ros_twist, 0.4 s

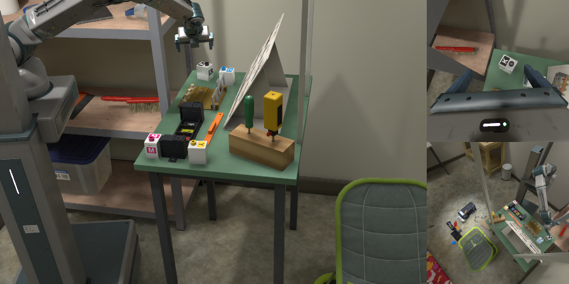R 400 -534 157, 64 4 -77, 5 -100 0, 110. Base. Camera -1346 -624 856, 84 2 -54, -1 -100 -6

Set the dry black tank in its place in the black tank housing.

twist: {linear: {x: 0.003, y: 0.002, z: -0.001}, angular: {x: 0.00, y: 0.00, z: 0.00}}
gripper: {position: 0.110}
cmd_vel: {linear: {x: 0.152, y: -0.004}, angular: {z: -0.122}}
